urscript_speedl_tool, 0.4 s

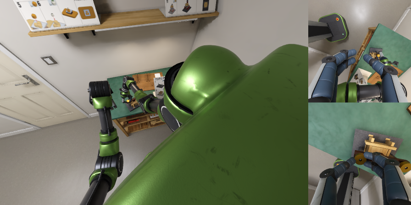R -259 855 560, 0 100 -1, 64 1 77, 17, tips 0 -17 144, 12 18 145, -12 16 145. L -270 571 344, 1 100 -1, -56 1 83, 16, tips 0 17 146, 12 -16 146, -12 -16 147. Base. Head -54 57. Camera 1814, 0 84 54, 100 0 0

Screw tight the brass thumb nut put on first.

speedl(in_tool([0.001, 0.000, -0.001, 0.00, 0.00, 0.34]), a=5) # right
rq_move(251) # right
set_thumb([0.000, 0.000, 0.000]) # right
set_index([0.000, 0.000, 0.000]) # right
set_middle([0.000, 0.000, 0.000]) # right
speedl(in_tool([0.000, 0.000, 0.000, 0.00, 0.00, 0.00]), a=5) # left
rq_move(220) # left
set_thumb([0.000, 0.000, 0.000]) # left
set_index([0.000, 0.000, 0.000]) # left
set_middle([0.000, 0.000, 0.000]) # left
set_base([0.000, 0.000, 0.000])
set_head([0.00, 0.00])
